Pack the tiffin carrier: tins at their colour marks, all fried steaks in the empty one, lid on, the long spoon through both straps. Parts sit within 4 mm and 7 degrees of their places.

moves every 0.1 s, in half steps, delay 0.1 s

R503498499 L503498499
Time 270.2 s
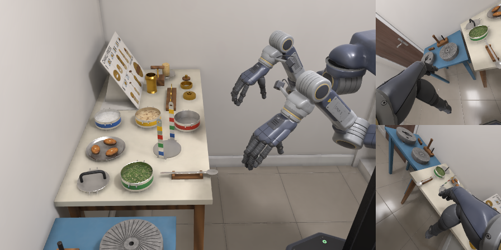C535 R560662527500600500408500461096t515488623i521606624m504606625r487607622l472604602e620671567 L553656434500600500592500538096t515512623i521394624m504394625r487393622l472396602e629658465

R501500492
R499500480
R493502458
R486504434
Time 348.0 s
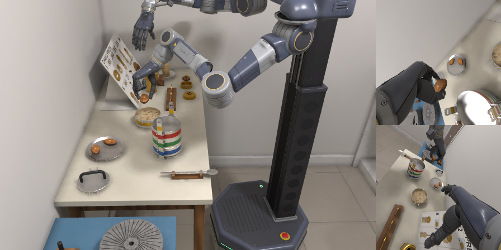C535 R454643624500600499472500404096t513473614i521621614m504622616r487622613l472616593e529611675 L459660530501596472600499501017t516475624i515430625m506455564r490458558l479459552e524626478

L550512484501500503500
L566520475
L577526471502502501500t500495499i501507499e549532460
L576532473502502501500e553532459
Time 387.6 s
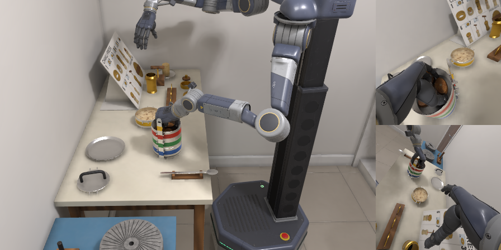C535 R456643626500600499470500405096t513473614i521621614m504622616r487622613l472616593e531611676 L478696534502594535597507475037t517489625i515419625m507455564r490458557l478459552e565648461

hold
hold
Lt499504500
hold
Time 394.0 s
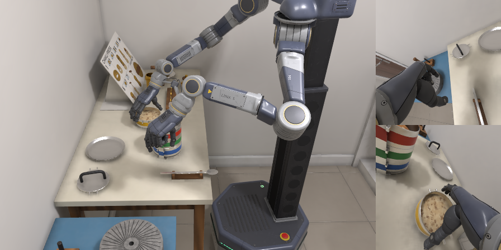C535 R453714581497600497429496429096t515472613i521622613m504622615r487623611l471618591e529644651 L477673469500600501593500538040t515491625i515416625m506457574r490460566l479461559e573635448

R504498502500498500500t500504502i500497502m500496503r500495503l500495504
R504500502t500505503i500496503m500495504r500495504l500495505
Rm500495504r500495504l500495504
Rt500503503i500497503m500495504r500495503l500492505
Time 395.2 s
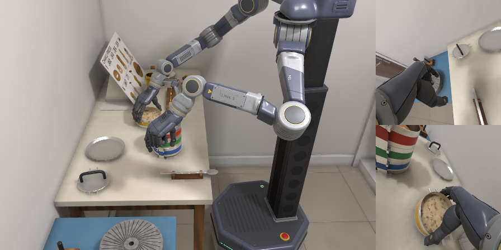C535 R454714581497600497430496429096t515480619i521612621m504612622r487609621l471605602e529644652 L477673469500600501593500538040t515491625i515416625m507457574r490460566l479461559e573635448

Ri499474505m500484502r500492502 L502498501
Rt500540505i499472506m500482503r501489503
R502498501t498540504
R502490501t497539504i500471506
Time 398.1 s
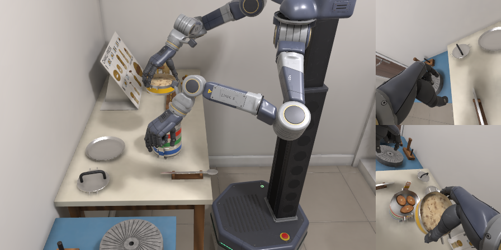C535 R474656547497600496415496447096t514480620i522611621m504612623r487607622l472605602e508629636 L477673469500600501593500538040t515491625i515416625m507457574r490460566l479461559e573635448

R516510424498502499500e476494432
R516510429e484496435
R513514447e491498449
R509522467
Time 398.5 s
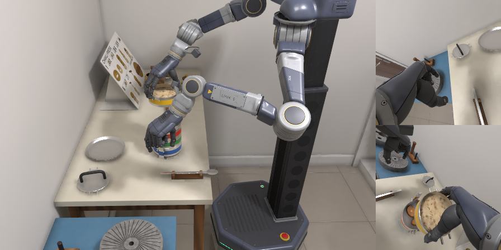C535 R477658531498600496415496448096t516480620i522611621m504612623r488607621l472605602e504628622 L477672468500600501593500538040t515491625i515416625m506457574r490460566l479461559e573635448

R505528487
R503532497
R503540503500500500500
R503548503
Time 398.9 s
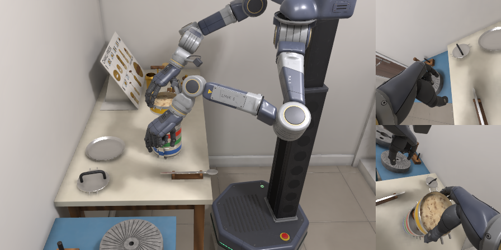C535 R478666527498600496415496448096t516480620i522611621m504612623r488607621l472605602e506632621 L477673468500600501593500538040t515491625i515416625m507457574r490460566l479461559e573635448

R503554503
R503556503e513520505
R503542503
R504526502
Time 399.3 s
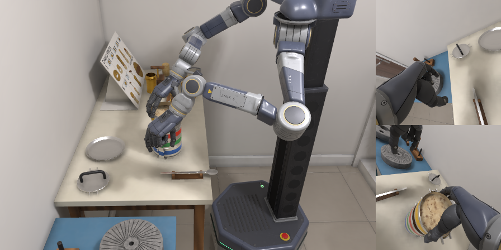C535 R478678528498600496415496448096t515480620i522611621m504612623r487607621l472605602e509637622 L477673468500600501593500538040t515491625i515416625m506457574r490460566l479461559e573635447

R504516502
R504510502
R504504502
hold
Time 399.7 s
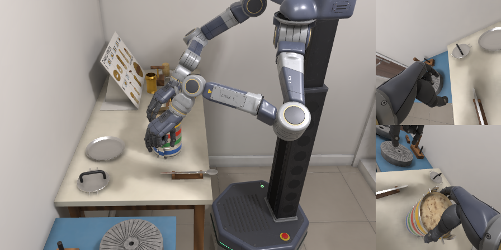C535 R478682527498600496415496448096t515480620i522611621m504612623r487608621l472605602e510638622 L477673468500600501593500538040t515491625i515416625m506457574r490460566l479461559e573635447

hold
R504500502t499526505i499476505m500487502r501492502
Rt499509503i500492503m500496501r500497501
R503500503t500499500i500501500m500501500r500501500l500501499
R501500503t500498499i500501499m500502499r500502499l500502498
Rt500497498i500502498m500502498r500503498l500504497
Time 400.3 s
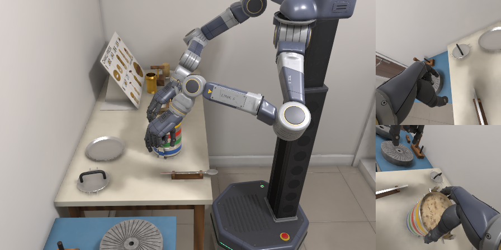C535 R478682528498600496415496448096t515478619i522614620m504614622r487609621l472605602e510638622 L477673468500600501593500538040t515491625i515416625m506457574r490460566l479461559e573635447

Rt500497497i500503497m500503497r500504497l499507495
Rt500493494i500510493m500508494r500511492l500512491
Rt501495495i499507495m500506495r500508494l500510492
Rt499498498i499503498m500503497r500507495
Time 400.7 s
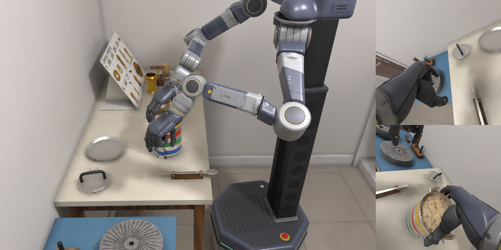C535 R478682527498600496415496448096t515472614i522620615m504620617r487618615l472612597e510638622 L477673468500600501593500538040t515491625i515416625m507457574r490460566l479461559e573635447

Rt500501500l499504496
Ri500499501
R502486501t500501500
R502470501
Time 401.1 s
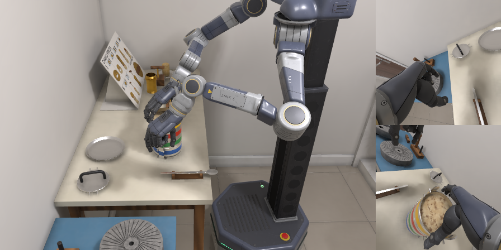C535 R478682527498600496415496448096t515472614i521621614m504621616r487622612l471618591e510638622 L477673468500600501593500538040t515491625i515416625m507457574r490460566l479461559e573635447

R503446503e484476498
R503424503t501500500e477466497
R501414503e475462492
R501418503e476462490
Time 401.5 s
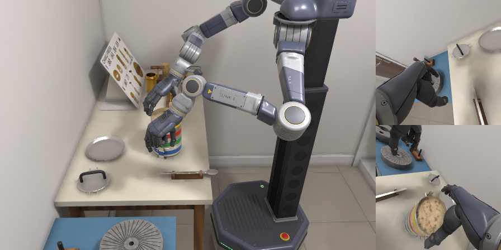C535 R478669527498600496415496448096t514473614i521621615m504621616r487622612l471618591e506632621 L477673468500600501593500538040t515491625i515416625m507457574r490460566l479461559e573635448

R501438503e484472491
R504462502e490482494
R504482502
hold
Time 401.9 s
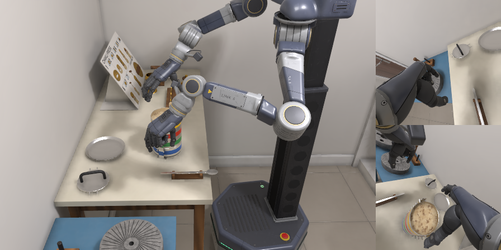C535 R478657527498600496415496448096t515473614i521621615m504621616r487622612l471618591e503627620 L477673468500600501593500538040t515491625i515416625m507457574r490460566l479461559e573635447

hold
hold
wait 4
R502500505 B502499503
B509498513
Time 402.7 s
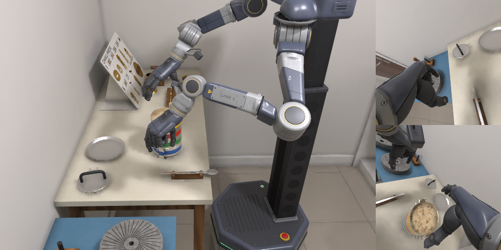C535 R478657527498600496415496448096t515473614i521621615m504621616r487622612l471618591e503627620 L477673468500600501593500538040t515491625i515416625m507457574r490460566l479461559e573635447

B520496528
B530495542
B538494554
B545493562
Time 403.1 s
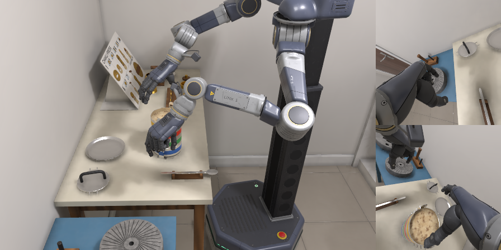C535 R471657514498600496422496438096t515473614i521621615m504621616r487622612l471618591e485627609 L477672455500600500587500549040t515491625i515416625m506457574r490460566l479461559e575635446

B549492568
B551492572
B550493572
B548493568
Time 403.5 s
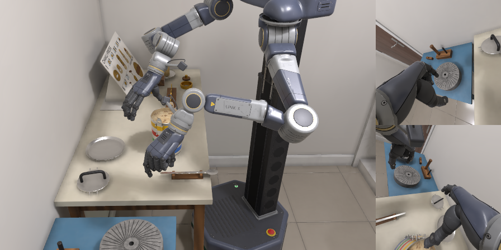C535 R463657491499600496435496424096t515473614i521621615m504621616r487622612l471618591e455627583 L480673434500600501577500564040t515491625i515416625m507457574r490460566l479461559e579635444

R504498500 B543493561
B536494552
B528495540
B519497526
